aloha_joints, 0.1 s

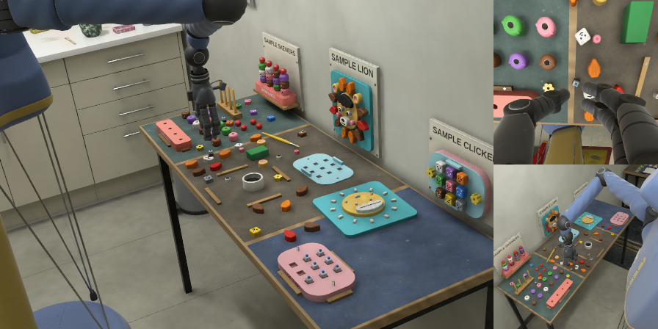R joints 87 57 -112 121 -70 -13 -98, 581 -331 888, -1 1 -100, -36 -93 0, 18, tips 0 -21 177, 15 19 178, -15 20 178. Torso joints 822. Base. Camera -620 -1880 1735, 59 67 -45, 71 -70 -11
[1.526, 0.996, -1.948, 2.104, -1.221, -0.224, -1.704, 0.12, 0.000, -0.021, 0.177, 0.015, 0.019, 0.178, -0.015, 0.020, 0.178, 0.822, 0.000, 0.000, 0.000]

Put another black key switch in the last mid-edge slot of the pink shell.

[1.539, 0.992, -1.966, 2.108, -1.214, -0.225, -2.084, 0.12, 0.000, -0.021, 0.177, 0.015, 0.020, 0.178, -0.015, 0.020, 0.179, 0.822, 0.000, 0.000, 0.000]
